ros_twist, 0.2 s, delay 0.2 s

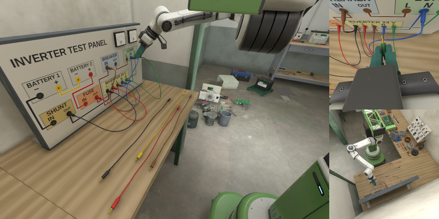R 853 -241 290, 56 13 -82, 22 -98 0, 10. Base. Camera 388 475 518, 31 -76 -57, -91 -41 5

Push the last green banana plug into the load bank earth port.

twist: {linear: {x: 0.085, y: -0.218, z: -0.043}, angular: {x: -0.04, y: -0.01, z: -0.36}}
gripper: {position: 0.000}
cmd_vel: {linear: {x: 0.000, y: 0.000}, angular: {z: 0.00}}
